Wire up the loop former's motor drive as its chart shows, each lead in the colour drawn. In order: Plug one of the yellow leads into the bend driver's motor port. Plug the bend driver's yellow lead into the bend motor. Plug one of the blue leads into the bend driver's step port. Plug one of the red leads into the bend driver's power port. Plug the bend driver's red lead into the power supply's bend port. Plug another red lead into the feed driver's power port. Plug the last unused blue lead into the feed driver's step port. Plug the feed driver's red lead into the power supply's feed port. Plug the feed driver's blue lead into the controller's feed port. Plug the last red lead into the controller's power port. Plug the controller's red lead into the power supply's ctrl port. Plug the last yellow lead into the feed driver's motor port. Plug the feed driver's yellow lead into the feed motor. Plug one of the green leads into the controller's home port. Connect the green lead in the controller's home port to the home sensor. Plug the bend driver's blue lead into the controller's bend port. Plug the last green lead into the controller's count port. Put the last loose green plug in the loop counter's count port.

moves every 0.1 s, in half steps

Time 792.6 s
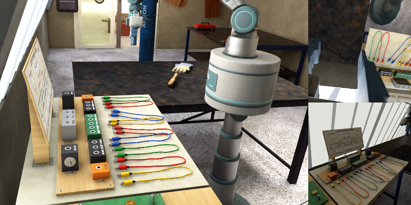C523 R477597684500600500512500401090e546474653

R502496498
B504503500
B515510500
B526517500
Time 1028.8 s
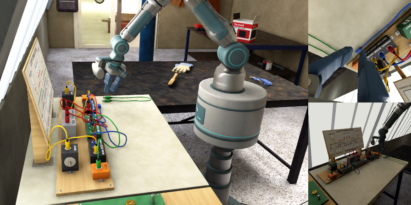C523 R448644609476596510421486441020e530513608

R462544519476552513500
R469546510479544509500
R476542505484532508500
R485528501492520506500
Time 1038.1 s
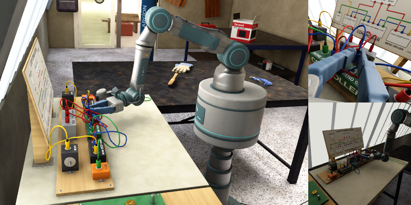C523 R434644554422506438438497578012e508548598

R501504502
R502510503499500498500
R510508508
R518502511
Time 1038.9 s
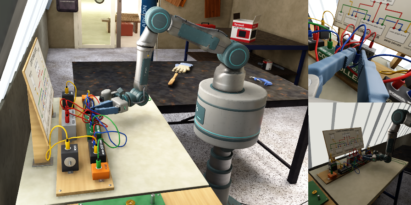C523 R439646558422506438438498578012e508549600

R522498511
R522496511
R522498511
R520500512
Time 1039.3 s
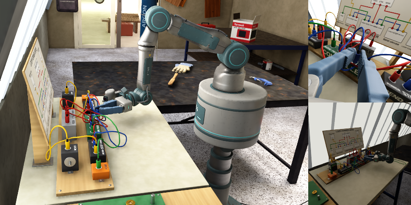C523 R444646560422506438438498578012e508548601

R520508509
R518514506
R511510504
hold
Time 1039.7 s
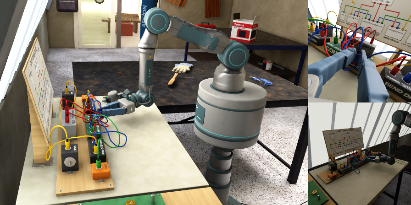C523 R446648561422506438438498578012e507550602

hold
hold
R499486496
R494478492
R488482489
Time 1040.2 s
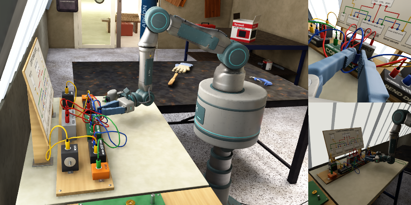C523 R446646560422506438438498578012e508548602

R483490488
R481494489
R481496490
R481496493
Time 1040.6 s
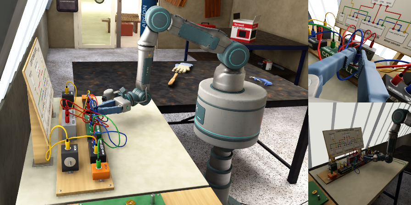C523 R441645558422506438438498578012e508548600

R479496494
R481496495
R483496495
R490496498
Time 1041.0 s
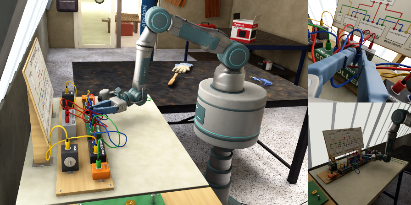C523 R437645556422506438438498578012e508549599

hold
hold
hold
R504498502498500501500
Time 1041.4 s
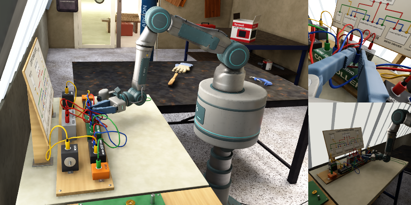C523 R436645556422506438438498578012e508549599

R505498503
R503502500498500501500
R499504498
R496506498
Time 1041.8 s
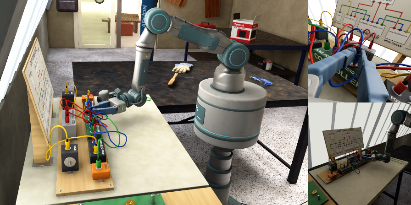C523 R436646556422505438438499578012e507550599

R497504497
R500506497
R503508500
hold
